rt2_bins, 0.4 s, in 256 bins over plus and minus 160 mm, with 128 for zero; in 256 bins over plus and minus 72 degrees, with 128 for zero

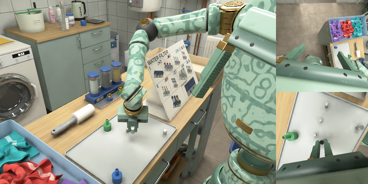R 414 -267 50, -11 -25 -96, -91 41 0, 14. L 467 177 442, 41 -7 -91, 13 -98 13, 110. Base. Camera 670 315 598, -37 -78 -51, -91 41 3

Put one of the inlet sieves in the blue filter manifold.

0 149 71 149 129 128 138 233 128 128 128 128 128 128 0 128 128 128
